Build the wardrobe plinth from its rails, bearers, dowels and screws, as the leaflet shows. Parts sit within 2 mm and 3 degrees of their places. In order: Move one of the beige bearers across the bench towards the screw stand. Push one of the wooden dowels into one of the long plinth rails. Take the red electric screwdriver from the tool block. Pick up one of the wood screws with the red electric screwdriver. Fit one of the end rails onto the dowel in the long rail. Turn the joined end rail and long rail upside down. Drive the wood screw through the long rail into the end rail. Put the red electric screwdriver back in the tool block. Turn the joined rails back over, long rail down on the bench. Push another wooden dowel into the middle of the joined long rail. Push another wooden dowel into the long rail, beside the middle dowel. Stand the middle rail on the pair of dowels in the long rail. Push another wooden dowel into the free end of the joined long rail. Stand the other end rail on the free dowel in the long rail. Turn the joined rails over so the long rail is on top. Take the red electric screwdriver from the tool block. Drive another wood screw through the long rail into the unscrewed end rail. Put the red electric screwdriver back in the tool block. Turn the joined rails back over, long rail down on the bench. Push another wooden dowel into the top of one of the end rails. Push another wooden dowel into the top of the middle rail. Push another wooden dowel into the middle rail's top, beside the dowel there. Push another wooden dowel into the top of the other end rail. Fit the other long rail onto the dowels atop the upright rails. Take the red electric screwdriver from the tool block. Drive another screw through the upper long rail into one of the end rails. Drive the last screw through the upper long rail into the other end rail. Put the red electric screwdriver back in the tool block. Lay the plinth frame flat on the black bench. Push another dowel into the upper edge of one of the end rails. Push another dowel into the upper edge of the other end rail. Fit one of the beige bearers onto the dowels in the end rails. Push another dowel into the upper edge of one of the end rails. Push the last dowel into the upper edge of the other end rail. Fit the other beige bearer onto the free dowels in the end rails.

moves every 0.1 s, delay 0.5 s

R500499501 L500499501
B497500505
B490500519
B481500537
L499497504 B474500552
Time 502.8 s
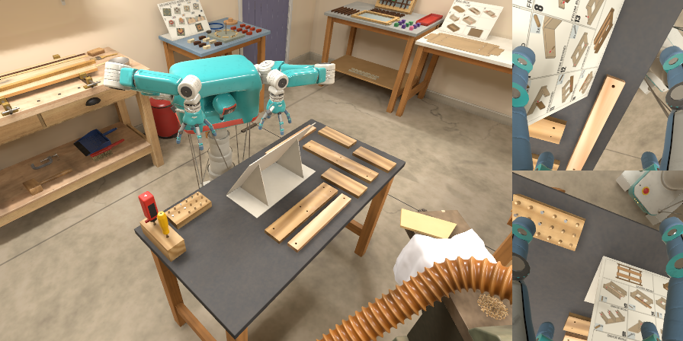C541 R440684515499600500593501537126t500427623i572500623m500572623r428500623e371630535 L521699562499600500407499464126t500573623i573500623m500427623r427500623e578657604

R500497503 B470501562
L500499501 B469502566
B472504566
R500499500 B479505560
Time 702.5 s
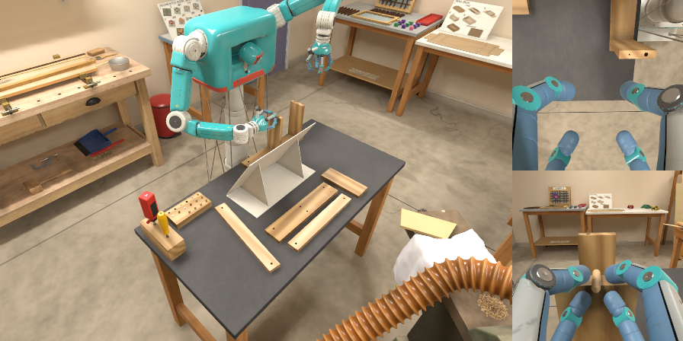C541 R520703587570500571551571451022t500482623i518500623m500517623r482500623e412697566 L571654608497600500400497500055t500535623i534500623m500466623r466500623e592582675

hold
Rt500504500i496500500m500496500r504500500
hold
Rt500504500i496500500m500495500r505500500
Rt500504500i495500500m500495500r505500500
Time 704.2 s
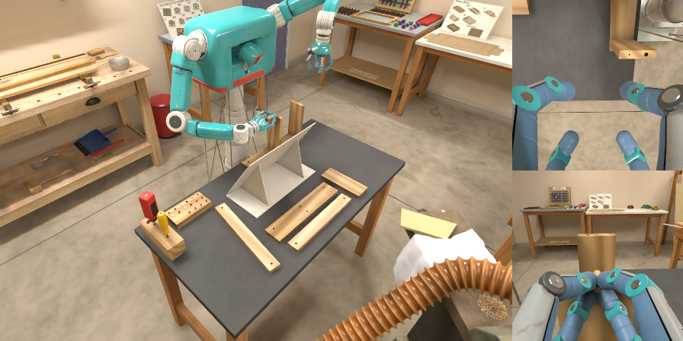C541 R520703587570500571551571451003t500491622i508500623m500507623r492500623e412697566 L571654608497600500400497500055t500535623i534500623m500466623r466500623e592582675

hold
R494490494
R487483488499500501500
R481490483492500507500
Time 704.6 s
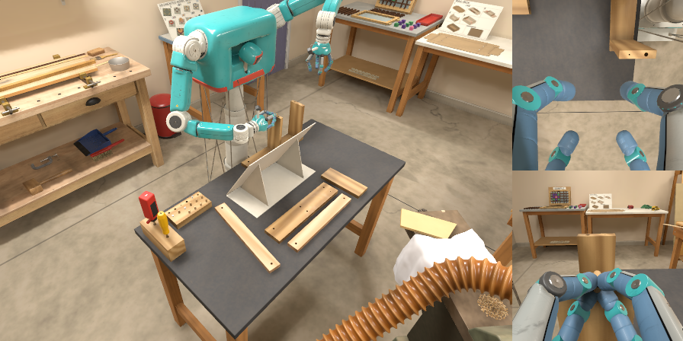C541 R520703587570500571551571451002t500491622i508500622m500507622r492500622e412697566 L571654608497600500400497500055t500535623i534500623m500466623r466500623e592582675

R479501481486500514500
R480513484481500518500
R482522488479500520500
R483525489478500521500
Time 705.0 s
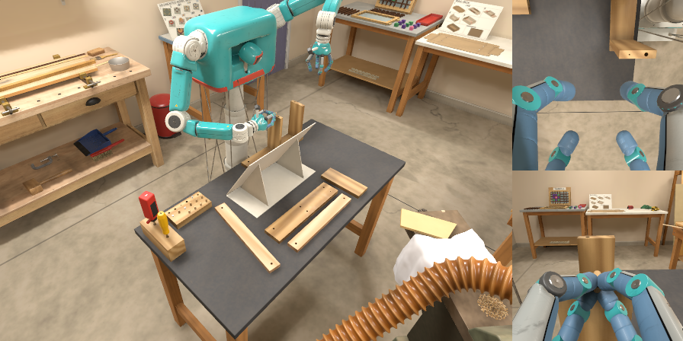C541 R517699584570501571550571450002t500491622i508500622m500507622r492500622e410695563 L571654608497600500400497500055t500535623i534500623m500466623r466500623e592582675

R483525490478499522500
R484525490478499522500
R484526490478500522500e513489485
R484527490477500522500e517496490
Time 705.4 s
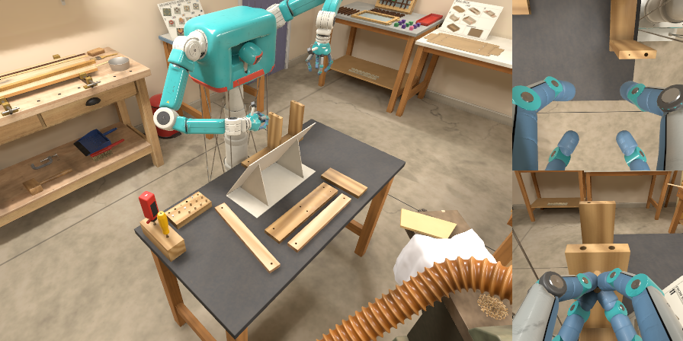C541 R510704578567531568535567435002t500491622i508500622m500507622r492500622e403687553 L571654608497600500400497500055t500535623i534500623m500466623r466500623e592582675

R484526491477500521500
R485526490477500522500
R485527491478500522500
R486531491479499520500
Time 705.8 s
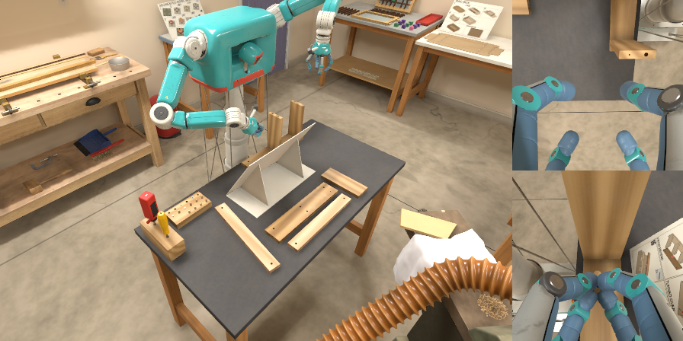C541 R501718572546575548513547413002t500491622i508500622m500507622r492500622e405675539 L571654608497600500400497500055t500535623i534500623m500466623r466500623e592582675

R488533492482499517500
R492530496488500511500
R495525499495500505500
R498514500i482499489r518499489
